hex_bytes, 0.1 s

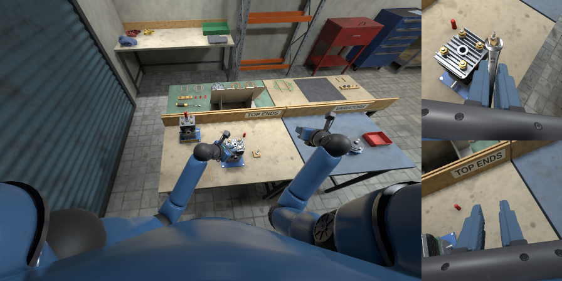R 436 530 420, 12 62 78, 99 0 -16, 24. L 112 619 360, 64 64 42, 55 0 -84, 13. Base. Head 0 56. Camera 907, 0 83 56, 100 0 0

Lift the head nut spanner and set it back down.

8107B77E97F68037F3BE8800800800800800800FFF8799257A5800800
